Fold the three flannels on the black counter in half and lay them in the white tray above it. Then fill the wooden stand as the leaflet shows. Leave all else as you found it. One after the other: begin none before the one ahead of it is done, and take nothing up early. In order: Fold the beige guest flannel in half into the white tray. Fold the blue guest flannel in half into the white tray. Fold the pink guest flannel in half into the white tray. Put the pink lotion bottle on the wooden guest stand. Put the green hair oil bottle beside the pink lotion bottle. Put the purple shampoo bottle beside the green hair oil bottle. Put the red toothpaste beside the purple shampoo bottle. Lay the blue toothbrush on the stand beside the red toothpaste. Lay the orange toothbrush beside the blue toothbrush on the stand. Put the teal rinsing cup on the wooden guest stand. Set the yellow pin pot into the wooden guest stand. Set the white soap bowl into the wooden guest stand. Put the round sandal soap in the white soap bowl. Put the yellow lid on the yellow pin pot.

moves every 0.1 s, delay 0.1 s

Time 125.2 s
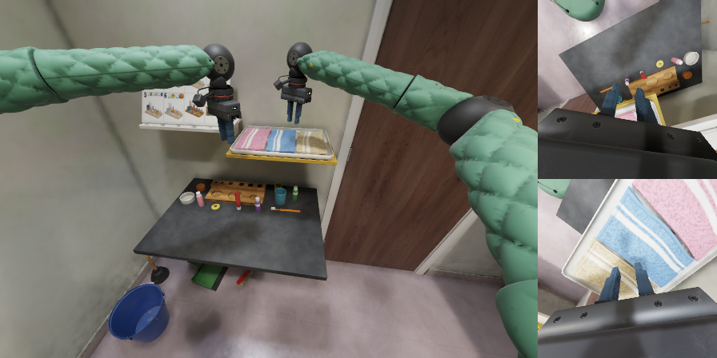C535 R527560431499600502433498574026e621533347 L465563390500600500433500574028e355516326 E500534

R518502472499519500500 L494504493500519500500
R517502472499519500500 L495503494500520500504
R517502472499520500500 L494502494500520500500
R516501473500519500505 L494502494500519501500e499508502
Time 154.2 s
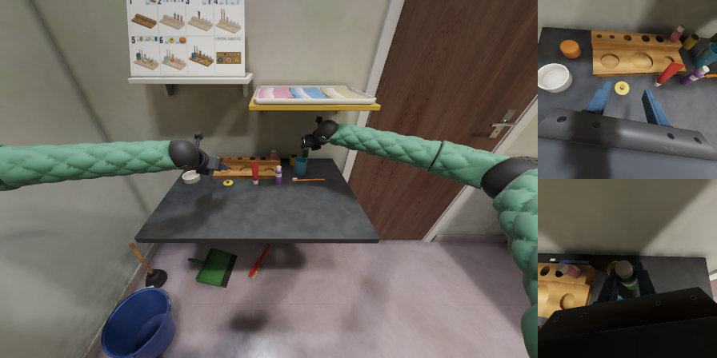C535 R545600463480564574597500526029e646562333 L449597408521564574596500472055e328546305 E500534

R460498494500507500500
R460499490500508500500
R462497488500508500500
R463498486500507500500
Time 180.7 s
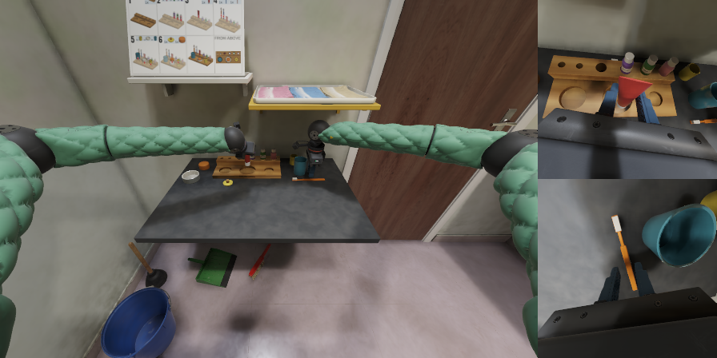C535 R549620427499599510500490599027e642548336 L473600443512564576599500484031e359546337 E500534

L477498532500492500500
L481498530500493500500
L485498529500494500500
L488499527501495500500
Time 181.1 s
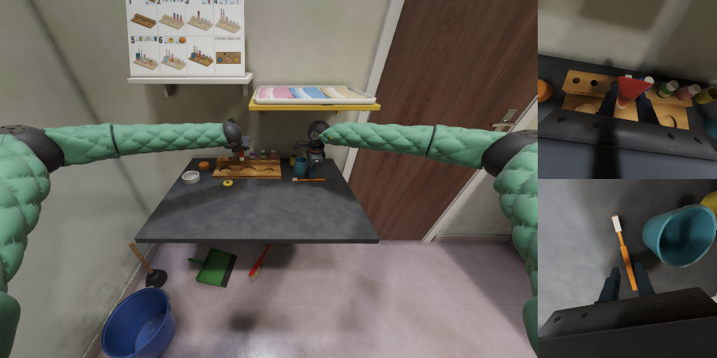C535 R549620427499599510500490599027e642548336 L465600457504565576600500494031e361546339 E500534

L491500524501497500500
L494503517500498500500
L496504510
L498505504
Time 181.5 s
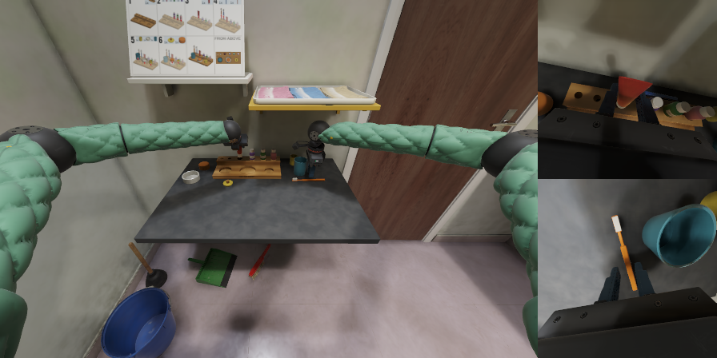C535 R549620427499599510500490599027e642548336 L461602466501565576600500499031e365547342 E500534

L499504500
hold
hold
hold
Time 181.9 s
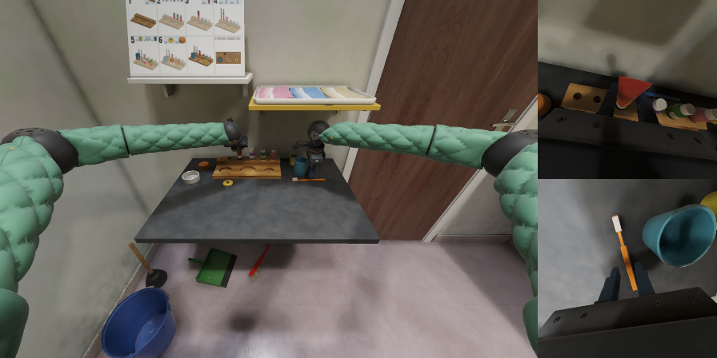C535 R549620427499599510500490599027e642548336 L461603467501564576600500499031e365549342 E500534

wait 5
L500499499
L500500499
L499501499
L499503499
L499504499
L499505499
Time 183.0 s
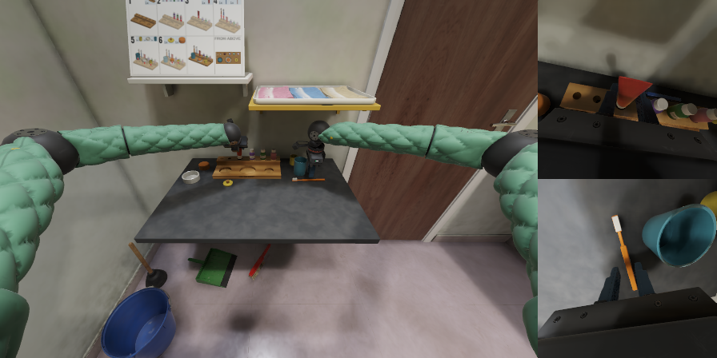C535 R549620427499599510500490599027e642548336 L461605467501565576600500499031e365549342 E500534

L500505499
L500507499
L500508499
L499509499e507508505
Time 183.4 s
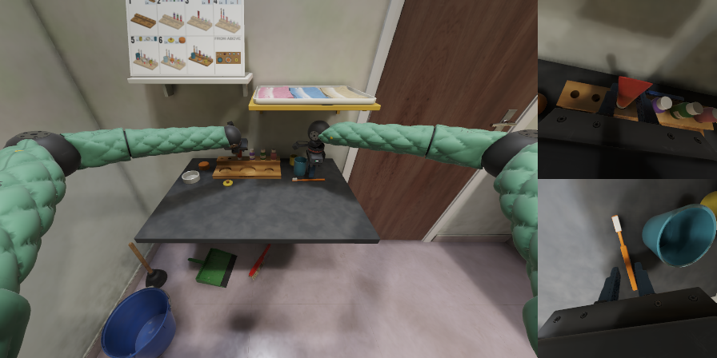C535 R549620427499599510500490599027e642548336 L461608467501564576600500499031e366551343 E500534

L500510499e509507506
L500510499
L500508498
L500504499
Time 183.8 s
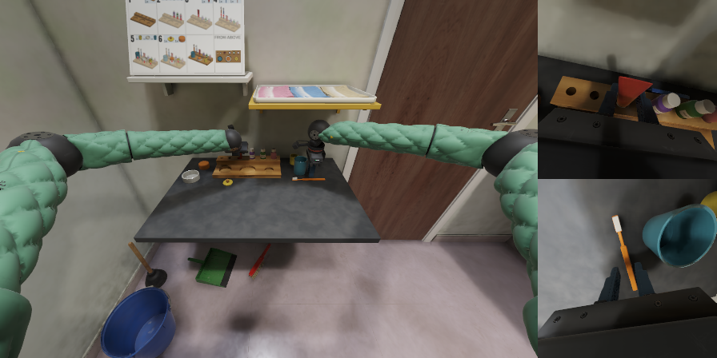C535 R549619427499599510500490599027e642547336 L461612467501564576600500499031e366551343 E500534

L500503498
L500501499
L499500499
hold
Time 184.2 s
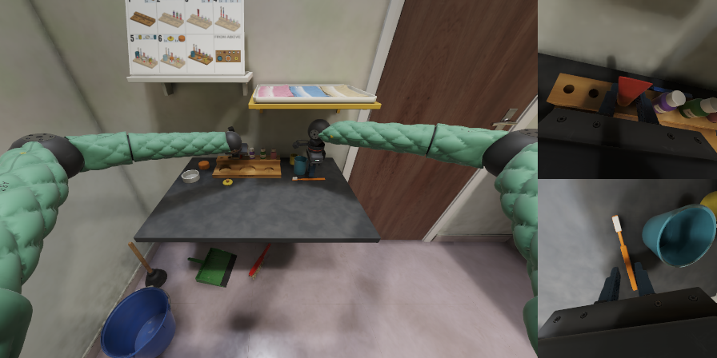C535 R549619427499599510500490599027e642547336 L461613467501564576600500499031e366552343 E500534

hold
L500499499500500500515
hold
hold
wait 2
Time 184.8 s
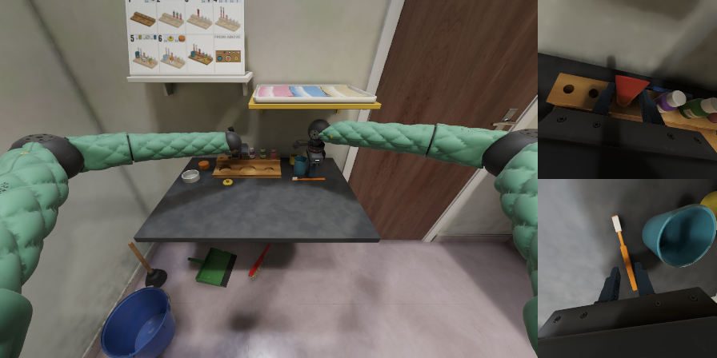C535 R549619427499599510500490599027e642547336 L461614467501564577600500499046e366553343 E500534

hold
hold
hold
L500496496
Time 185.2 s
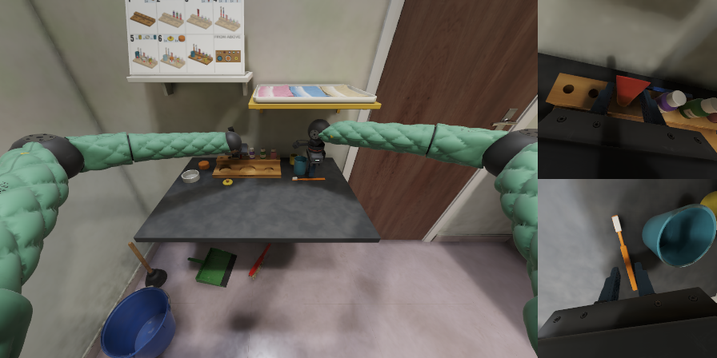C535 R549619427499599510500490599027e642547336 L461613467501564577600500499046e366552343 E500534

L500494493
L499489488
L499486484
L499484482
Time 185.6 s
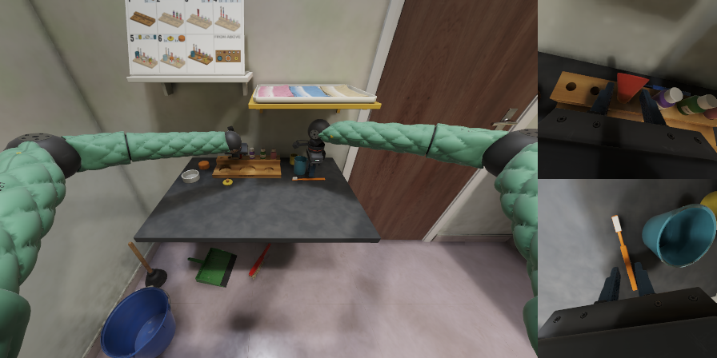C535 R549619427499599510500490599027e642547336 L461611464501564577600500499046e364551342 E500534

L500485482
L500487486
L500492491
hold
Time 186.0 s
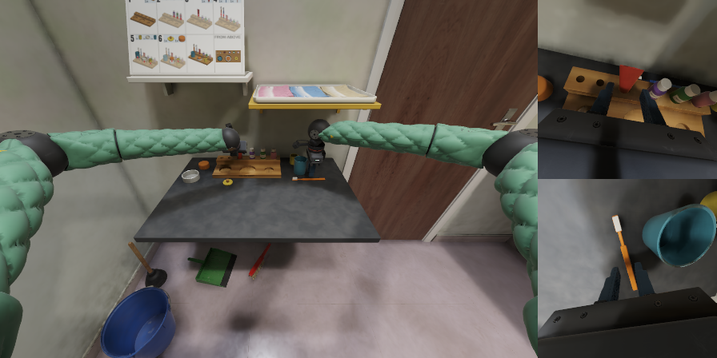C535 R549619427499599510500490599027e642547336 L461606458501564577600500499046e361549339 E500534

L500498498
L500498499
hold
L500498498500499500500
L497497496499497500500
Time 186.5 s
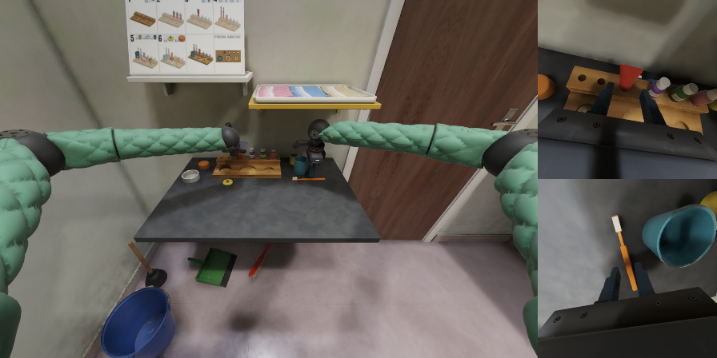C535 R549619427499599510500490599027e642547336 L461605457501564577600500499046e360548339 E500534

L494496493498495500500
L489495487495491500500
L486494482493487499497
L484493481492484498500
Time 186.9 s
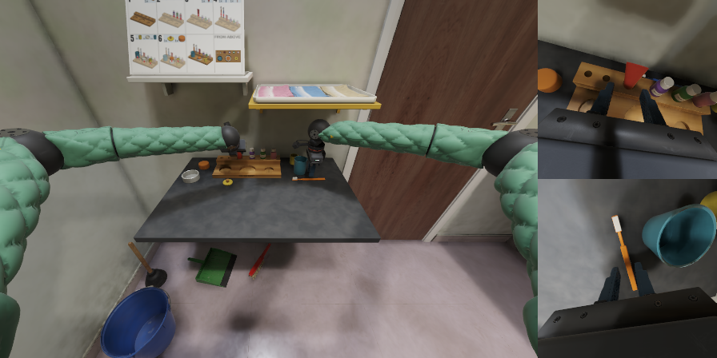C535 R549619427499599510500490599027e642547336 L458605454495567574600500507046e360547339 E500534

L484494482492484498500e506494504
L486497485492483498500
L489499489493483497500
L491502491494482496500
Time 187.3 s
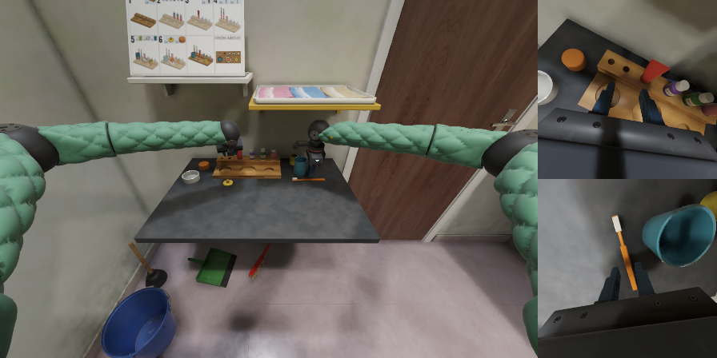C535 R549620427499599510500490599027e642548336 L452603447482575564596499529043e360545338 E500534

L491501492494482495500
L491501493494482495500
L491501493494482495497
L492501492495483496500
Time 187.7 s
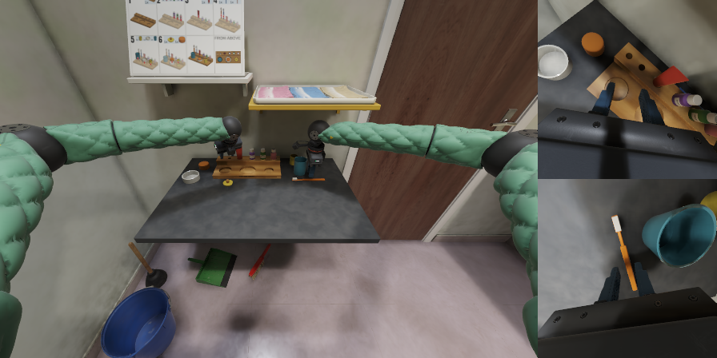C535 R549620427499599510500490599027e642548336 L448605444472582550585496553043e362546340 E500534

L492501492495483496500
L492501492494483496500e510505507
L492501493494483495500e510505507
L493501493495482495500e509506506
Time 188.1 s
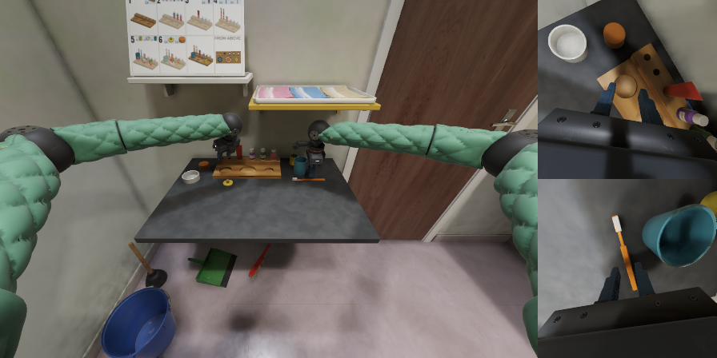C535 R549620427499599510500490599027e642548336 L445606441467587536569497573040e365547342 E500534

L492502493495482495500
L493501493495483496500
L495501495496483495500
L497502498498482495500
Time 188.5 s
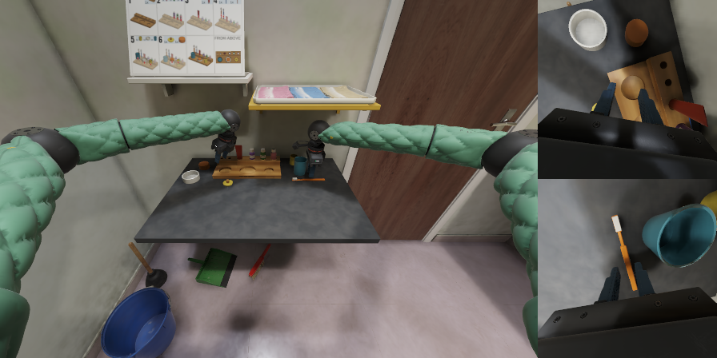C535 R549620427499599510500490599027e642548336 L442607439466592520548499588040e366549343 E500534

L497502500499482495500
L499501501500483494500
L499502501501483494497
L499502501501482494497e508508505
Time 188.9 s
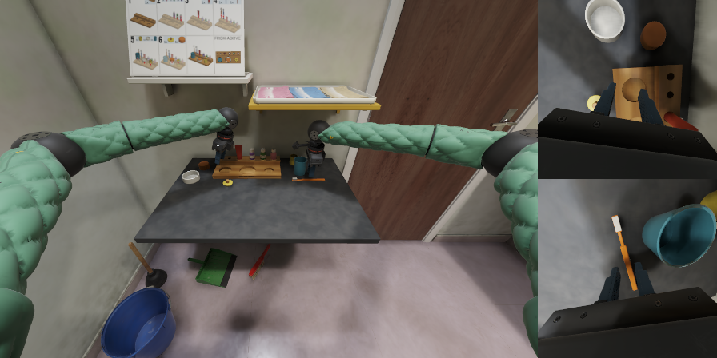C535 R549620427499599510500490599027e642548336 L441608439469595510524498597040e367552344 E500534

L499502501501482495500
L499501502501482495500
L499501502501482494500
L499502501500483494500
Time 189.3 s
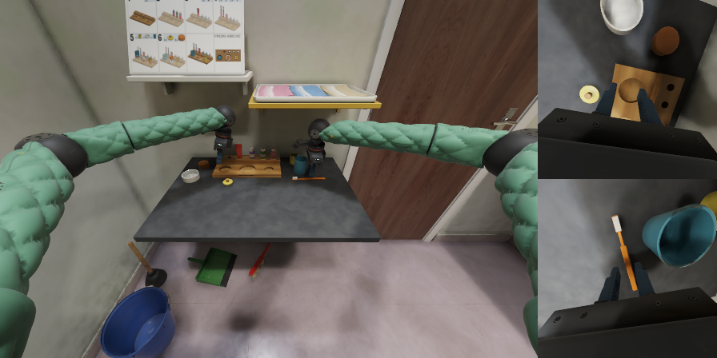C535 R549619427499599510500490599027e642547336 L441608440475597504497496600037e368553344 E500534

L499502502500482494500
L499502502501482494500
L499502502501482494500
L499502502501482494500e505508503
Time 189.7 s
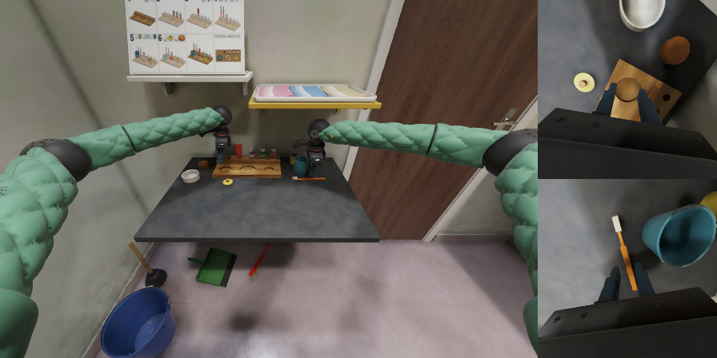C535 R549619427499599510500490599027e642547336 L440610441483599499471496596037e368556344 E500534

L500502503501482494500
L500501504501483495500
L500501505501483496500
L501501508502482496500
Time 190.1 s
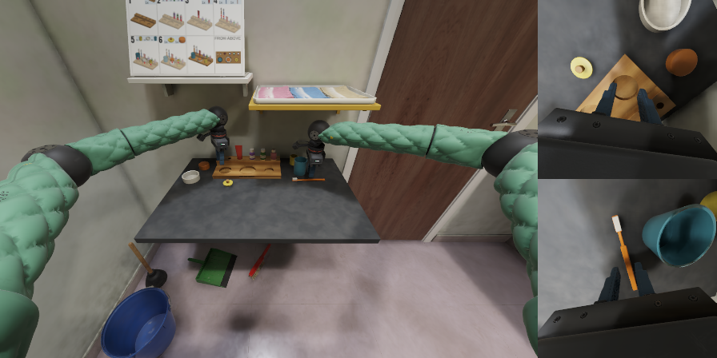C535 R549620427499599510500490599027e642548336 L440612443492600496447499585037e367560344 E500534

L501501509503482497497
L501500511504482498500
L501499512504482498500
L501500511504482498500e510504505
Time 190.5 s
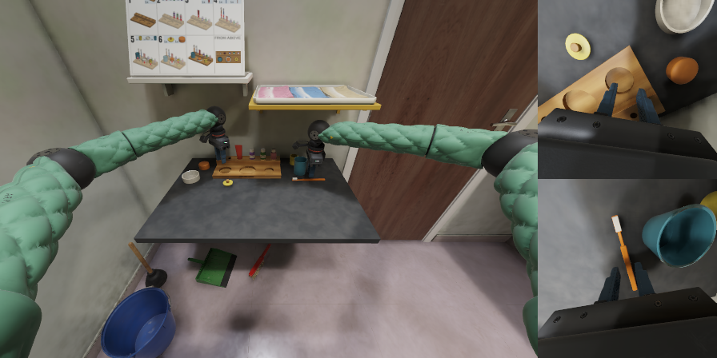C535 R549620427499599510500490599027e642548336 L440613447497600499426499568034e368562344 E500534

L501500511504482498500e510503505
L500499511504482497500
L501500511504482497500
L501500512503482498500
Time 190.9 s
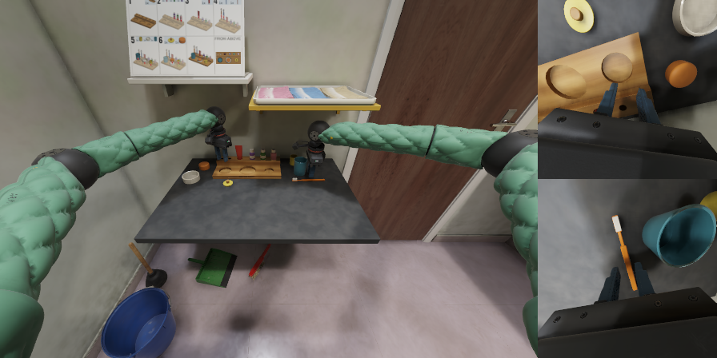C535 R549620427499599510500490599027e642548336 L441614452500600504411499546034e369563345 E500534

L501500514503482498500
L502500520503484499500
L503500525503486499500
L504499530503487499500e534502517
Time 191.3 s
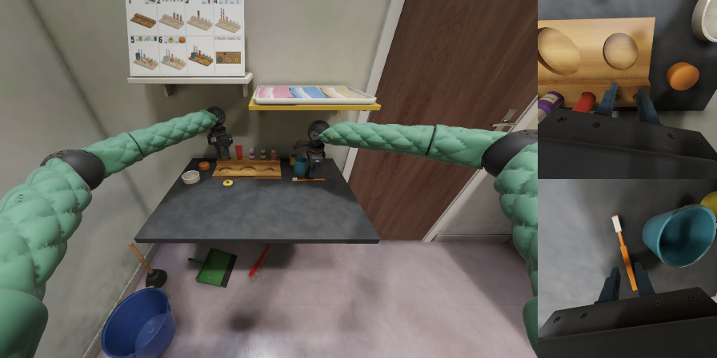C535 R549620427499599510500490599027e642548336 L442615461501600508402500520034e375564348 E500534

L503499531503489500522e539500520
L506498528503491500500e540499520
L510499523502492500538
L515498514502495500500
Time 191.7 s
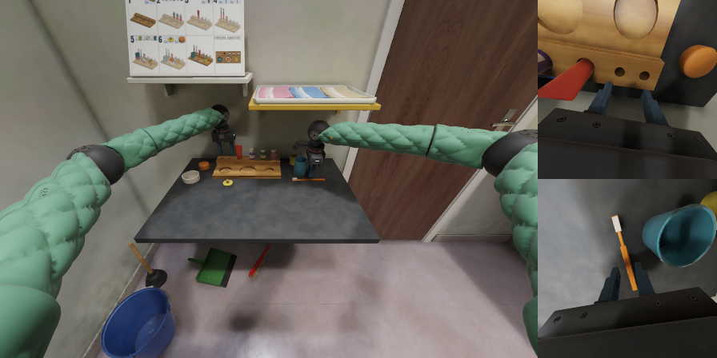C535 R549620427499599510500490599027e642547335 L443615472501599511400500505056e384563352 E500534

L519498506501498500523
L521499501
L523499499500500500512
L522499499
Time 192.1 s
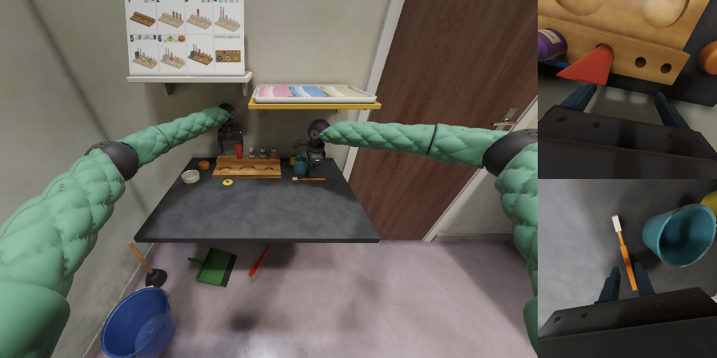C535 R549619427499599510500490599027e642547335 L452615476500599512400500501108e393562356 E500534

L520499499
L515499499501500500500
L510498499
hold
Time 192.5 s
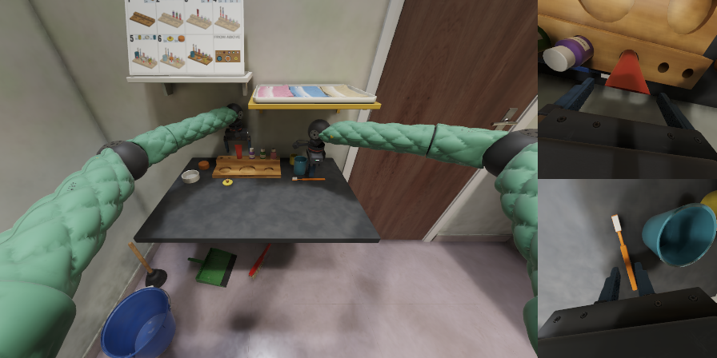C535 R549619427499599510500490599027e642547335 L459615476500599512400500500110e397563357 E500534

L501498498
hold
hold
hold
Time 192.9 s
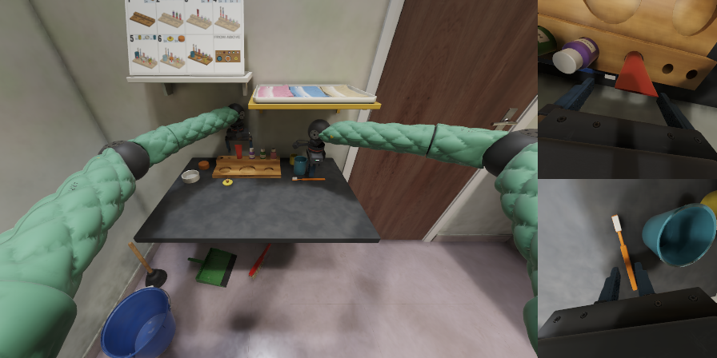C535 R549619427499599510500490599027e642547335 L460615476500599512400500500110e397563357 E500534

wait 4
L499501499
L499505499
L499510499
L499513499e514508504
